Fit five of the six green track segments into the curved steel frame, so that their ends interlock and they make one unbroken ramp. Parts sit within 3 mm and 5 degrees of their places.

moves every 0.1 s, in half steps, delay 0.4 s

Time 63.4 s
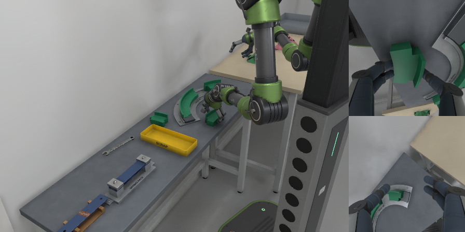C531 R586670703451580536587540530070t500456646i512543646m488543646e645643604 L543711598512593536430482569049t500533645i512466647m488467647e574638487

L479466636500508500500
L477476645500506500500
L476482647500506500500
L477486645500506500500
L477488645503508500500
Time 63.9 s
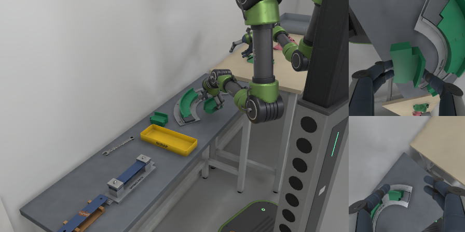C531 R586670703451580536587540530070t500456646i512543646m488543646e645643604 L541697609514593535433483572049t500533645i512466647m488467646e572641495

L477490643503508500500
L477492634501508501500
L480496620500506500500
L485498593
L488500562
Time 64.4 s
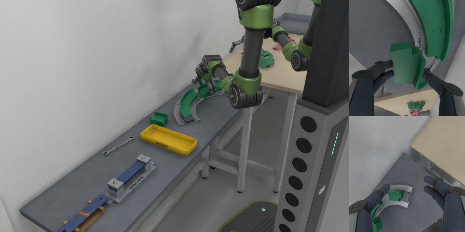C531 R586670703452580536587540529070t500456646i512543646m488543646e645643604 L536694642516593534437483576048t500533645i512466647m488467646e562644527

L494498531501502501500
hold
hold
hold
hold
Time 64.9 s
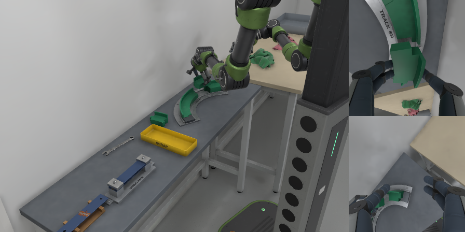C531 R586670703452580536587540529070t500456646i512543646m488543646e645643604 L532694667518593533440484578048t500533645i512466647m488467646e555638551

hold
hold
hold
hold
hold
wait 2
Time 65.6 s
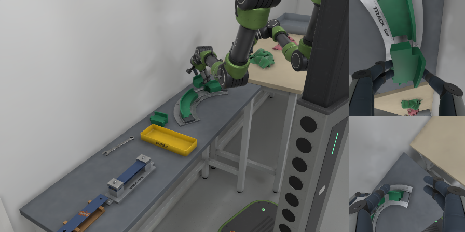C531 R586670703451580536587540529070t500456646i512543646m488543646e645643604 L532694669517593533441483579048t500533645i512466647m488467646e555637553

hold
L499500499499500499500
L499506499497500497500
L499516499497500497500
L499526499
L499532499
L500532497
L500532497
L501532496
L500534497
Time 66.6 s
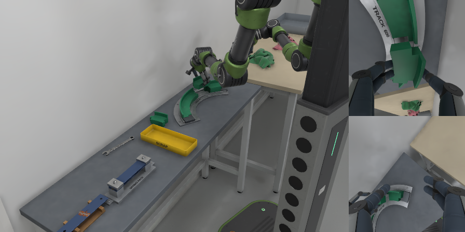C531 R586670703451580536587540529070t500456646i512543646m488543646e645643604 L531697669519593532440485579048t500533645i512466647m488467646e554637554

L500532497
L500528497
L500520497
hold
L500504497
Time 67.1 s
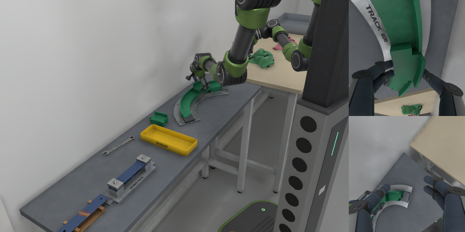C531 R586670703451580536587540529070t500456646i512543646m488543646e645643604 L531705669519593532440485579048t500533645i512466647m488467646e554636556

hold
hold
hold
Lt500488498i500511498m500510498
Lt500501500i500501500m500501500
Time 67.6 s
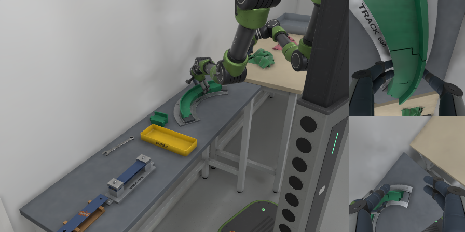C531 R586670703451580536587540529070t500456646i512543646m488543646e645643604 L531709669519593532440485579048t500533645i512466647m488467646e554635557

Lt500501500i500499500m500499500
L500494497t500502500i500497500m500497500
L500482497t500503500i500496500m500496500
L501464496503502503500t500508500i500492500m500492500
L507436490506506511500t500509500m500492500
L517416480511510523500t500506501
L533416459522516537500i500498500
L547430443529522547500m500499500
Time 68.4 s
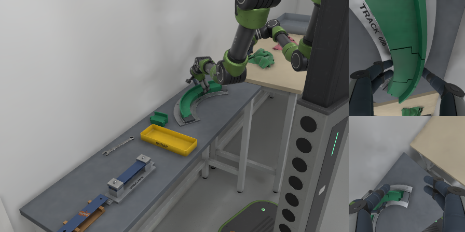C531 R586670703451580536587540529070t500456646i512543646m488543646e645643604 L531708669519593532440485579056t500537645i512463647m488464647e554635557

L552454438531522546500
L544472448526520539500
L529488466518514524500
hold
hold
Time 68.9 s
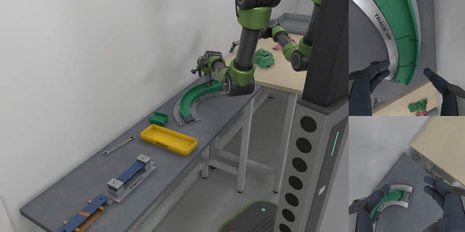C531 R586670703451580536587540530070t500456646i512543646m488543646e645643604 L537692663501590543455462581070t500544646i512457647m488457647e559641542

hold
hold
hold
L501498496
hold
